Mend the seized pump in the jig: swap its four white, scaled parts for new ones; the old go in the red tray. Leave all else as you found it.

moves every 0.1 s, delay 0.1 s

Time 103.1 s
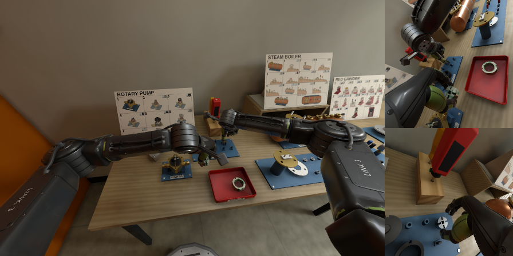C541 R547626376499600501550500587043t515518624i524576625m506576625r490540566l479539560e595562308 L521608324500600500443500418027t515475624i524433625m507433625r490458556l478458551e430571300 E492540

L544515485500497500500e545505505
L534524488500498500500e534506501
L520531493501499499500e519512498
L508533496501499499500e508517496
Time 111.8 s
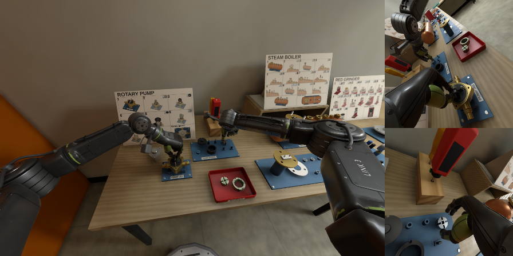C541 R547626376499600501550500587043t515518624i524576625m506576625r490540566l479539560e595562308 L483618338500600500403500476000t515461624i517447625m506457570r490460563l479461556e402576286 E492540

Lm500500497r500500497l501500498
hold
L500498499m500500497r500500497l500500498
L500491499e499494501
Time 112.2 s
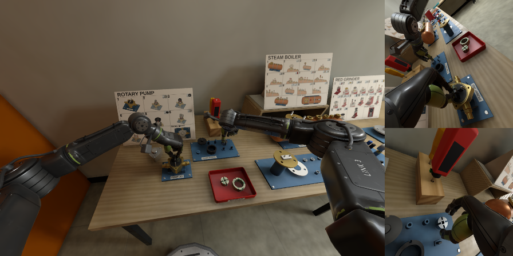C541 R547626376499600501550500587043t515518624i524576625m506576625r490540566l479539560e595562308 L483618338500600500403500476000t515461624i516447625m506456567r490460560l479461554e402576286 E492540

L500484499m500500497r500499497l500500498e499490502
L499481498e499490502
L499480498
L499480499m500499498r499499499l500499499
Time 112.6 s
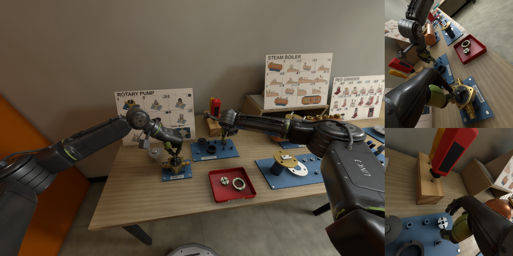C541 R547626376499600501550500587043t515518624i524576625m506576625r490540566l479539560e595562308 L483610338500600500403500476000t515461624i516447625m506456564r491459557l479461552e401571287 E492540

L503481498500499500500
L516486489500493499500
L531492478501486499500r500498499l500499499
L541498471502482498500
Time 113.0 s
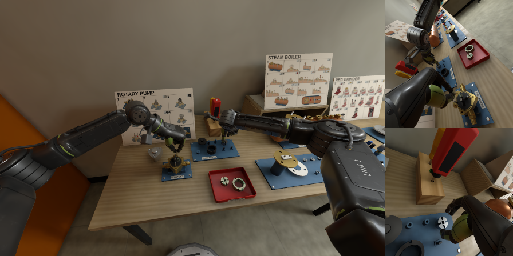C541 R547626376499600501550500587043t515518624i524576625m506576625r490540566l479539560e595562308 L490605333501600501406501465000t515461624i516447625m506455563r490458556l478459551e402568288 E492540

L547502468502479498500
L549505467501478498500
L549505467502478497500
L549505467502477497500
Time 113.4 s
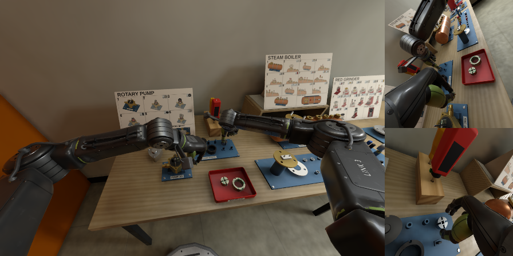C541 R547626377499600501550500587043t515518624i524576625m506576625r490540566l479539560e595562309 L512607320503600504422505438000t515461624i516447625m506455563r490457556l478459551e415570295 E492540

L548507468502478497500
L541515473502481497500
L531524478501485498500
L518532486500490499500
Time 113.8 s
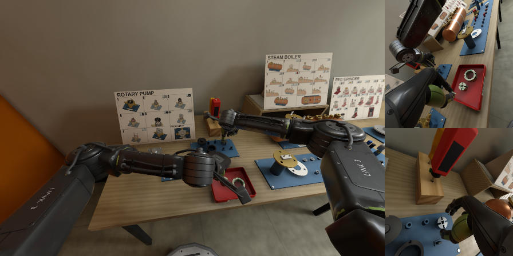C541 R547626377499600501550500587043t515518624i524576625m506576625r490540566l479539560e594562309 L530613308505600508443509419000t515461624i516447625m506455563r490457556l478459551e437577300 E492540

L508534493
L502527497501499499500e502512496
L500517499e499506498
L499507499500500500500e499505498
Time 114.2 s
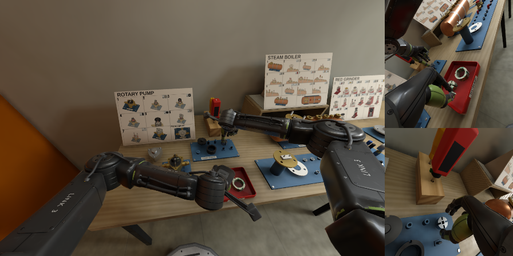C541 R547626377499600501550500587043t515518624i524576625m506576625r490540566l479539560e594562309 L533625307506599509446510416000t515461624i516447625m506455563r490457556l478459551e440584298 E492540

L499501499e500502499
hold
hold
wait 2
L499510499500500501500
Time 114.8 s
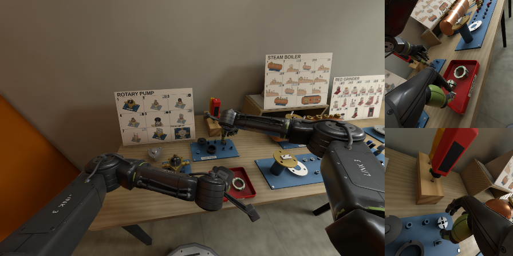C541 R547626377499600501550500587043t515518624i524576625m506576625r490540566l479539560e594562309 L532626307505600508446510416000t515461624i516447625m506455563r490457556l478459551e440584298 E492540

L499521498499500501500
L499519498
L499511499t501493498i501507498
L499504499t500498499i500502499
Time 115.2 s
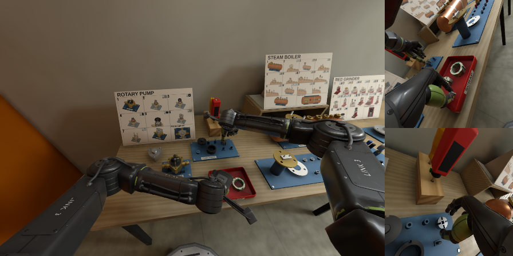C541 R547626377499600501550500587043t515518624i524576625m506576625r490540566l479539560e594562309 L532633306504600507446508416000t515461624i516447625m506455563r490457556l478459551e440588296 E492540

L499500499500499501500t500501500i500499500
L499499499t500503500i500497500
L499499499500500500500t500503500i499497500
L499499499
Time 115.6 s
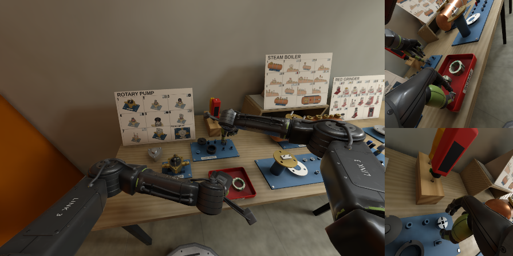C541 R547626377499600501550500587043t515518624i524576625m506576625r490540566l479539560e594562309 L532634306503600507447508416000t515464624i516445626m506455563r490457556l478459551e440588296 E492540

Lt500501500i499497500m500501503r500502502l500501501
Lm500501504r500501504l500501503
Li500497500m500499506r500503505l501502507
Lm500500505r500501506
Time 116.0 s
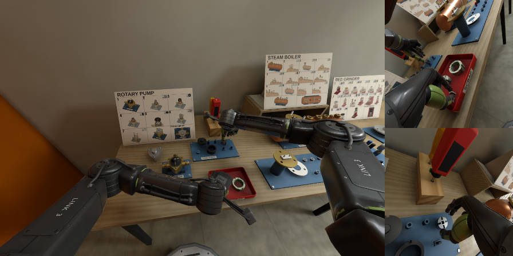C541 R547626377499600501550500587043t515518624i524576625m506576625r490540566l479539560e594562309 L532634306504600507446508416001t515465624i516442626m506456566r490459559l478460553e440588296 E492540

Li500499500m500500503l501500503
Lm500500502r500499503l500500502
Lm500500502r500500502l500500502
L499498499m500500502r500500502
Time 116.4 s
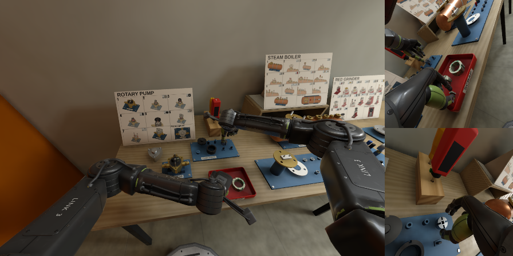C541 R547626377499600501550500587043t515518624i524576625m506576625r490540566l479539560e594562309 L532634306504600507446508416002t515465624i516441626m506456571r490460565l479461559e440588296 E492540

L499493499m500500502
L499486499m500500502r500500501
L499475500e501485506
L494466502500497500500t500504500i499496500m500500502e499482507
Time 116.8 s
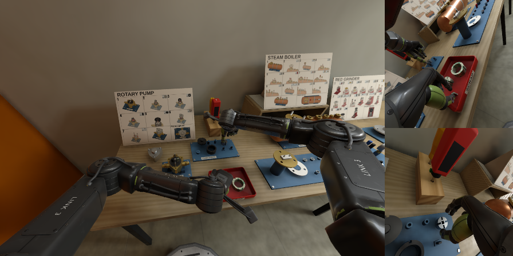C541 R547626377499600501550500587043t515518624i524576625m506576625r490540566l479539560e594562309 L532628306504600507446508416002t515465624i516441626m506456573r490460566l479461559e440585298 E492540

L480466512499490500500e490483505
L464472522498482500500e478485503
L455477527498478500500
L453481529498476501500
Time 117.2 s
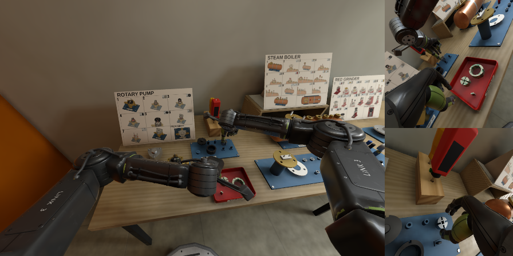C541 R547626377499600501550500587043t515518624i524576625m506576625r490540566l479539560e594562309 L518616315503600505468506405008t515469624i515437626m506456575r490460566l479461559e432579299 E492540

L453482530498476501500
L453482530498476501500
L453483529498476500500
L454486527498477500500e480490496
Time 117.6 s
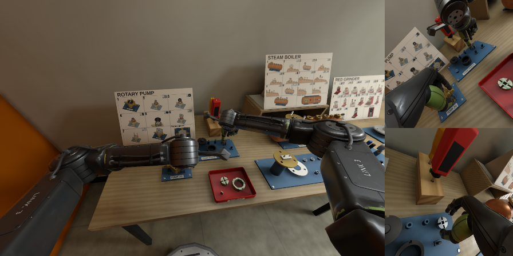C541 R547626377499600501550500587043t515518624i524576625m506576625r490540566l479539560e594562308 L498608329501600502505502400008t515469624i515437626m506456575r490460566l479461559e422575297 E492540

L464498521498482501500
L477509513499489501500
L490513506500495501500
L497510501500498500500
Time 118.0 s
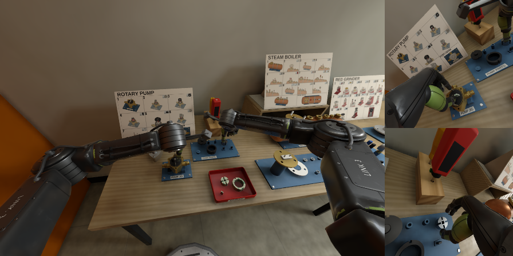C541 R547626377499600501550500587043t515518624i524576625m506576625r490540566l479539560e595562308 L487610335500600500523500403008t515469624i515437626m506456575r490460566l479461559e418575295 E492540

hold
hold
L499499499
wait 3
L499505499
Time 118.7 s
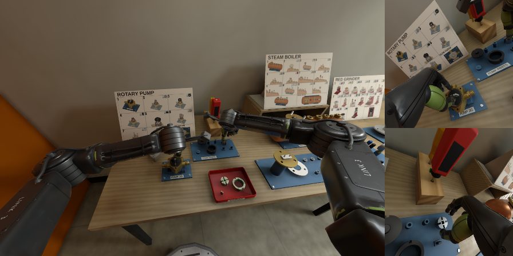C541 R547626377499600501550500587043t515518624i524576625m506576625r490540566l479539560e595562308 L487611335500600500524500403008t515469624i515437626m506456575r490460566l479461559e417576295 E492540

L499511498500501500500
L499512498
L499511499
L499507499
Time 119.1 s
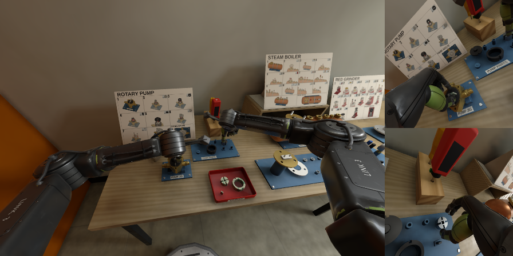C541 R547626377499600501550500587043t515518624i524576625m506576625r490540566l479539560e595562308 L486617335500600500523500403008t515469624i515437626m506456575r490460566l479461559e417579294 E492540

hold
hold
Lt501496500i501505500
hold
Lt500496500i501506500
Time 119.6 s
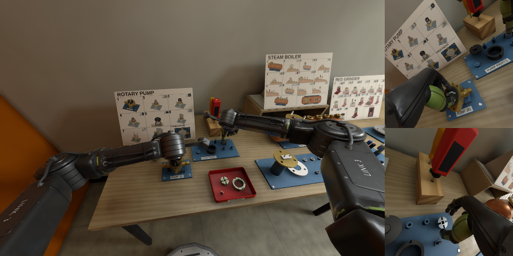C541 R547626377499600501550500587043t515518624i524576625m506576625r490540566l479539560e595562308 L486617335500600500523500403005t515467624i516439626m506456575r490460566l479461559e417579294 E492540

Lt500497500i501506500
Lt499497500i500505500
Lt500497500i501506499
Lt500496500
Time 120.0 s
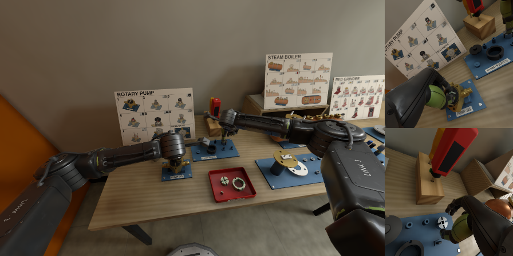C541 R547626377499600501550500587043t515518624i524576625m506576625r490540566l479539560e595562308 L486617335500600500523500403000t515463624i516446626m506456575r490460566l479461559e417579294 E492540

Lt500499499i500503499
Lt501495498i501506498m500501498r500500499l500500499
Lt501491496i501510496m500500497r500500497l501500497
Lm500500497
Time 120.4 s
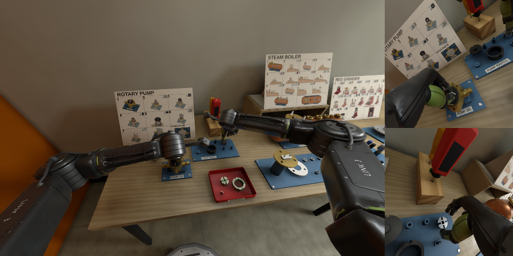C541 R547626377499600501550500587043t515518624i524576625m506576625r490540566l479539560e595562308 L486617335500600500523500403000t515463624i517448625m506456573r490460565l479461559e417579294 E492540

Lm500500497r500500497l501499497
Lt501491498m500500497r500500497l501500498
Lm500500497l500500498
Lm500500497r500500497l500500498
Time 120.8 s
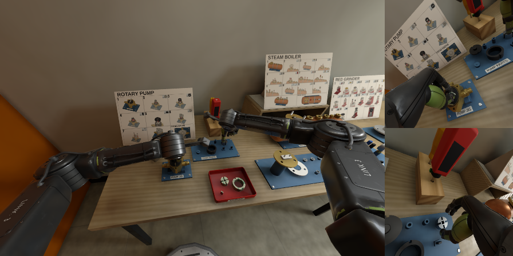C541 R547626377499600501550500587043t515518624i524576625m506576625r490540566l479539560e595562308 L486617335500600500523500403000t515462624i517448625m506456569r490460561l479461555e417579294 E492540

L499498499
L499491499m500500497r500499497l500499498
L499483499
L499481499m500500497l500499498
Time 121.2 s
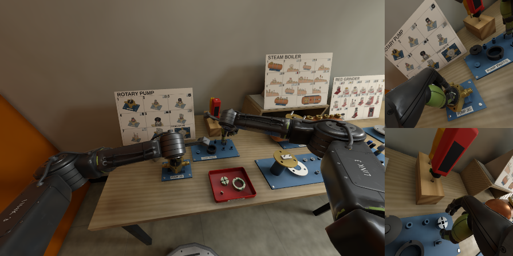C541 R547626377499600501550500587043t515518624i524576625m506576625r490540566l479539560e595562308 L486614335500600500523500403000t515462624i517448625m507456566r490459558l479460553e417578294 E492540

L500481499r499499499
L500480499e501487504
L502481497500502500500m500499498l500499499
L516486489501508500500r500499499
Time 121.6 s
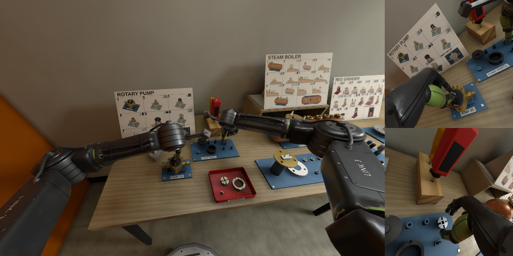C541 R547626377499600501550500587043t515518624i524576625m506576625r490540566l479539560e595562308 L487607335500600500523500403000t515462624i517448625m507456564r490458557l478459551e418573296 E492540

L533491481502514500500
L545497475503519500500e524488510
L551502471503522500500e526487510
L553505470502523499500e529495508
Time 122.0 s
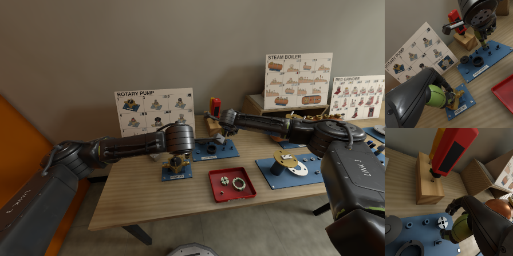C541 R547626376499600501550500587043t515518624i524576625m506576625r490540566l479539560e595562308 L503604327500600504499504400000t515462624i517448625m507455562r490458556l478458551e427569300 E492540

L553506470502523498500
L552505471503522499500
L551507472503522499500
L545515475502520499500
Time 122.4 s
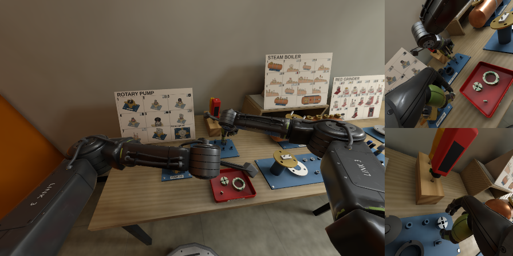C541 R547626377499600501550500587043t515518624i524576625m506576625r490540566l479539560e594562309 L527607314502600507465508407000t515462624i517448625m507455562r490458556l478458551e443571302 E492540

L536524480502515499500
L521532487501509499500
L509535493500505499500e502532491
L502528498e497535489
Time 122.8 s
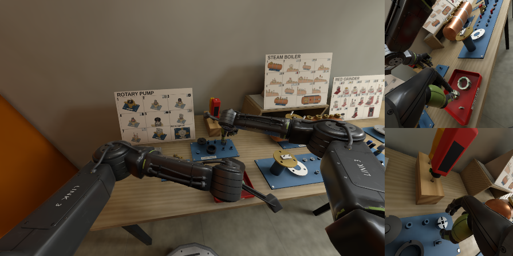C541 R547626377499600501550500587043t515518624i524576625m506576625r490540566l479539560e594562309 L540619307504600508447509416000t515462624i517448625m507455562r490458556l478458551e449580300 E492540

L499518499e498527490
L498508500e498515494
R500499499
L499499499
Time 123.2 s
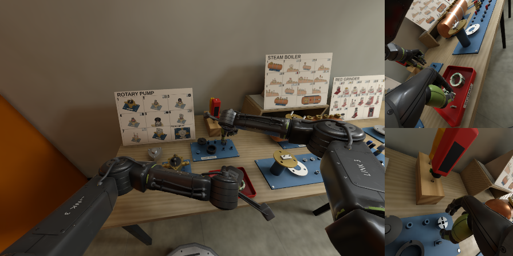C541 R547626377499600501550500587043t515518624i524576625m506576625r490540566l479539560e594562309 L540626307505600508446509416000t515462624i517448625m507455562r490458556l478458551e448588297 E492540

hold
R499500499 L499501499
R499506499 L500510499i501508497r500499500e499513494
R500513499 L500519499e498524488
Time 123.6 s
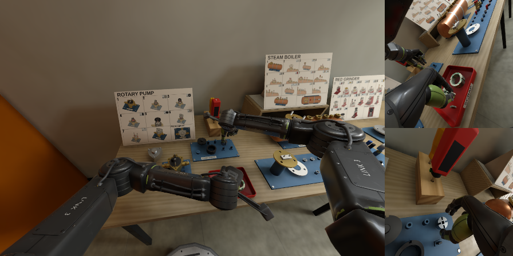C541 R547627377499600501550500587043t515518624i524576625m506576625r490540566l479539560e594563309 L541628307505600508446510416000t515462624i517448625m507455562r490457556l478458551e448590296 E492540

R501517499500500499500 L499518499500500499500
R500515499 L499511499i501507497
R499509499 L499504499t501492497
R500502499
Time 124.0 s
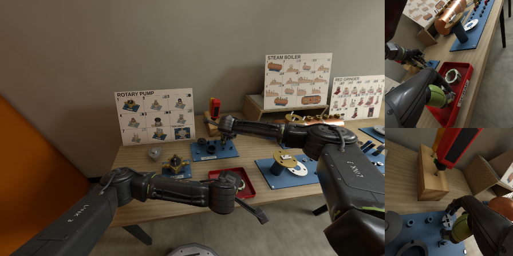C541 R547634377500600500550500587043t515518624i524576625m506576625r490540566l479539560e593566309 L541634307506600508446510416000t515462624i516447625m507455562r490457556l478458551e448595293 E492540

Li501508498
Rt500505500i500495500m500495500 Lt501495498i501506498
Lt500498500i500502499
Rt500505500i500495500m500495500 Lt500501500i500499499
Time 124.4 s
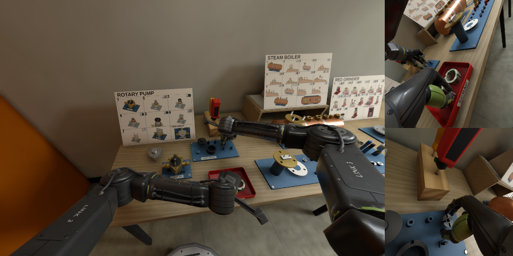C541 R547634377500600500550500587036t515521624i524572625m506572625r490540566l479539560e593566309 L541634307506600508446510416000t515462624i516447625m507455562r490457556l478458551e447595293 E492540

Rt500504500i500495500m500495500 Lt500503500i500497500
Rt500504500i500495500m500495500
Rt500499500i500495500m500495500
Rt500502500i500499500m500499500 Li499497500m500500502r500501502l500501501
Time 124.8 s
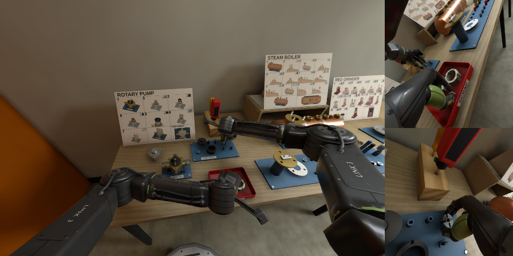C541 R547634377500600500550500587030t515522625i524567626m506567626r490540566l479539560e593566309 L541634307506600508446510416000t515465624i516444625m507455562r490457556l478458551e447595293 E492540

Rt501507498i500498499m500498498r500500499l500500499 Li499497500m500501507r500502506l501502505
Rt501512498i499498499m500498499r500500497l500500497 Li499497500m500501505r500501504l500501504
Rt501510498i499497499m500497499 Lm500501507r500503504l500501503
Ri499495499m500495499r500500497l501500497 Lt500501501i500499500m500500505r500502504l501502503
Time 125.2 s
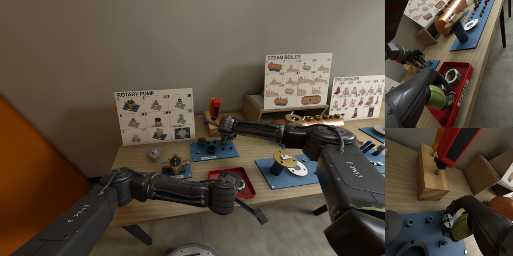C541 R547634377500600500550500587028t515525624i524568625m506568625r490540564l479539557e593566309 L541634307506600508446510416001t515465624i516441625m507456569r490459561l478460555e447595293 E492540

Rr500500497l501501497 Lm500500505
Rr500500497 Ll501501502
R499497499t500508498r500500497l500500498 Lr500499502l500500501
R499488499r500500497l500500498 L499492499l500500501
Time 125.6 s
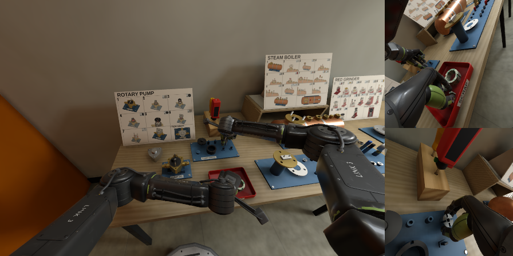C541 R547634377500600500550500587028t515525624i524567625m506567625r490540560l479540554e593566309 L541634307506600508446510416002t515466625i516440625m507456574r490460565l479462558e447595293 E492540

R499478499 L499483499
R499473499 L499471499l500499501
R499472498r500501499l500501499 L496461499
R497464498500498500500 L482458500501499500500l500499501e489475512
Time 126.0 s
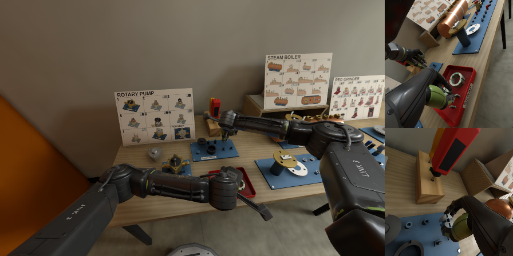C541 R547624377500600501550499587028t515524624i524567625m506567625r491540558l479540552e595562308 L540623307506599508447510416002t515466625i516440625m507456574r490460566l479461559e448591295 E492540

R492458495500495500500 L465462502502498500500e472474511
R476465485500486500500r499501499l500501499 L450473503502497499500e457485503
R461478475500475499500e502489499 L442484503502496499500e447494495
R454487470500470500500e501492500 L439488504502496499500e442496488
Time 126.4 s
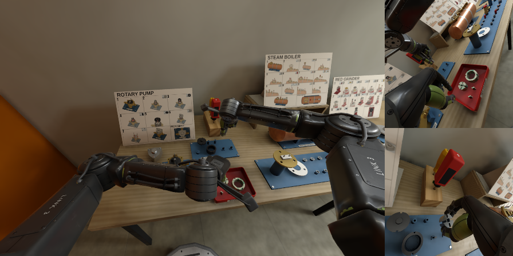C541 R537610371500600501530499596028t515525624i524567625m506567625r490541557l478541551e596555308 L520610309507599512451513414002t515466625i516440625m507456574r490460566l479461560e430583297 E492540

R454492469499470500500r500502499e498496501 L439489504501496499500e440494482
R455495470500470500500e495498503 L439490505501495500500e440492477
R454494470500469501500 L439491507502495500500t500506500i499494500e440491470
R454494470499469501500 L441495512503495499500t500514500i499486500e442491462
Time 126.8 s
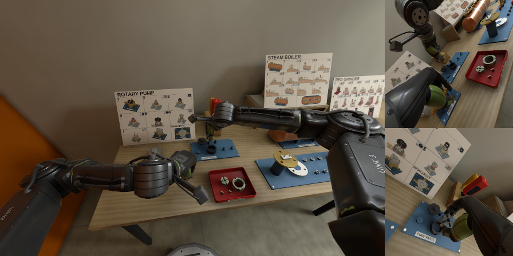C541 R518607357500600501483499599028t515524624i524567625m506567625r490543556l478542551e595553309 L494606312507599515457516411004t515467625i516439625m507456574r490460566l479461560e404580286 E492540

R453493470500470500500 L443500518504494499500
R453493470500470500500 L447507526505494499500
R454494470499470501500 L452513532505493498500
R455495470499470501500e480498509 L456517535505493498500
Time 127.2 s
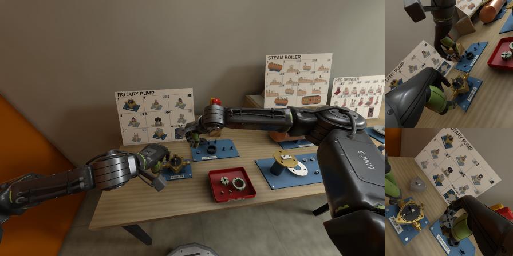C541 R497605344500600500440500580028t515525624i524567625m506567625r490543556l478542551e588553313 L470609324508597522466523409023t514479625i515427625m507456574r490460566l479461560e385579268 E492540

R458497471500471501500e477498509 L458518537506493498500
R470508479500479500500e482504507 L459518537507492498500
R483519488500488501500 L463517534506493498500
R493516494500495501500 L474512525504495499500
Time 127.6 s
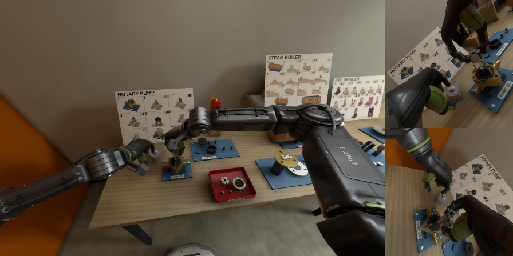C541 R483610335500600500417500556028t515525624i524567625m506567625r490543556l478542551e580555316 L450618341508595531477532408023t514480625i515426625m507456574r490460566l479461560e380580257 E492540

R500507498 L484507516503496500500
L493503507
hold
hold
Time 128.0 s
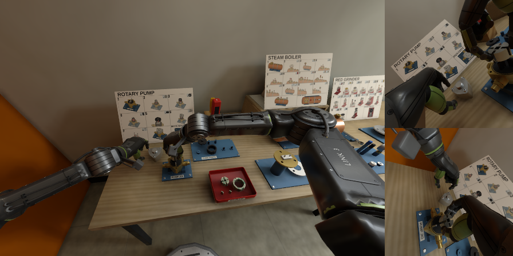C541 R483611335500600501417499556028t515525624i524567625m506567625r490543556l478542551e579556316 L447619344507594533480534408023t514480625i515426625m507456574r490460566l479461560e379581256 E492540

hold
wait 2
R502500500 L503498499
R503500500
hold
